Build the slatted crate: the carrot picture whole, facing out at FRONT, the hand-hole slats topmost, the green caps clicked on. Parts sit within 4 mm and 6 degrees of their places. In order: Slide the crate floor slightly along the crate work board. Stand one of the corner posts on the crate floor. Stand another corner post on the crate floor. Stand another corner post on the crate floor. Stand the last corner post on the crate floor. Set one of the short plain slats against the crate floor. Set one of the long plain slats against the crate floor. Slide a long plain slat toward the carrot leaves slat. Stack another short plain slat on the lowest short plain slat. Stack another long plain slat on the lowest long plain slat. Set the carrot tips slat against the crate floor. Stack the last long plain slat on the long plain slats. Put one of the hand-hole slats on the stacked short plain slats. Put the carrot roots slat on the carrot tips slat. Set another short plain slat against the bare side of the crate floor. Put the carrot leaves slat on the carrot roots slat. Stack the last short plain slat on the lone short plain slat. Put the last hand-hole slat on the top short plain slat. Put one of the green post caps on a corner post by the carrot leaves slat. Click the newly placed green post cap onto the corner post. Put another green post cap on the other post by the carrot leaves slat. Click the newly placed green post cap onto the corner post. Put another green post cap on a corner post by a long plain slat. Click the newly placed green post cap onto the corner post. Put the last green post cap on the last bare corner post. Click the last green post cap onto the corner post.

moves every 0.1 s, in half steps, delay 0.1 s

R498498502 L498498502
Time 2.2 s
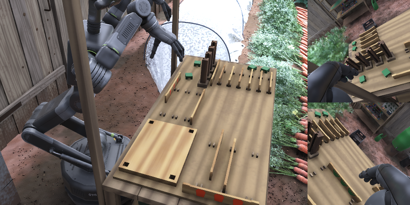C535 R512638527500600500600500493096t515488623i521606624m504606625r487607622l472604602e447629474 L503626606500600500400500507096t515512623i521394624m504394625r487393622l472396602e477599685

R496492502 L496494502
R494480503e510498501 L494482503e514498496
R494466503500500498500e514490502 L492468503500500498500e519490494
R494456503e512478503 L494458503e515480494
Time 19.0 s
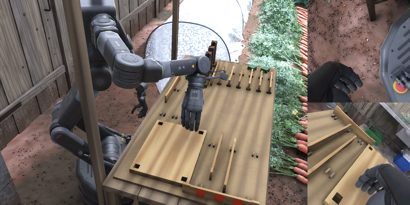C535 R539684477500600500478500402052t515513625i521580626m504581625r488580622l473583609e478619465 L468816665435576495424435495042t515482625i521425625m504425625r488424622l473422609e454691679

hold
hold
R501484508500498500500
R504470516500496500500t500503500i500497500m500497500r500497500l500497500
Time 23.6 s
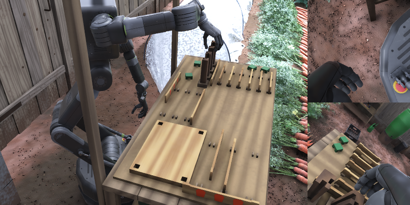C535 R574665606499600500593500464036t515522625i521573625m504573625r488573622l473575609e530602539 L468816665435576495424435495042t515482625i521425625m504425625r488424622l473422609e455691679

R498512496
R498502498
hold
Rt500503500i500497500m500497500r500497500l500497500
Rt500506500i500495500m500495500r500495500l500495500
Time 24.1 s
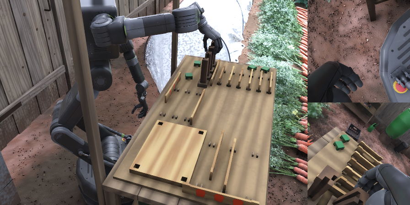C535 R574668606500600500593500465034t515522625i521571625m504571625r488572622l473574609e530604540 L468816665435576495424435495042t515482625i521425625m504425625r488424622l473422609e455691679

Ri500495500m500495500r500495500l500495500
Rt500505500i500495500m500495500r500495500l500495500
Rt500501500i500494500m500495500r500495500l500495500
Rt500504499i500498500m500499500r500495500l500495500
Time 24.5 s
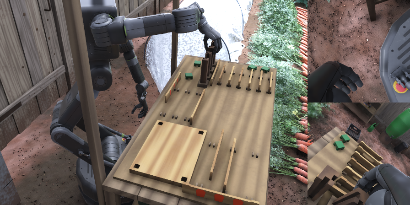C535 R574668606500600500593500465024t515527625i521566626m504566626r488566622l472568609e530604540 L468816665435576495424435495042t515482625i521425625m504425625r488424622l473422609e455691679

Rt501510497i500497499m500499499l500496500
Rt501516496i500496498m500499499
Rt501514496i500494498m500497498
Ri500491498m500495498r500498500l500499500
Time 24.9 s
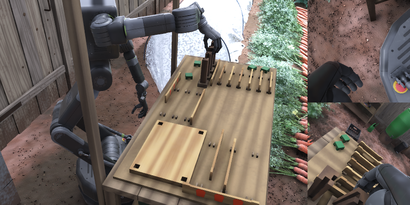C535 R574668606500600500593500465022t515529624i521566626m504566626r488561622l472563609e530604540 L468816665435576495424435495042t515482625i521425625m504425625r488424622l473422609e455691679

Rm500494498
hold
hold
R498480498
R498460498
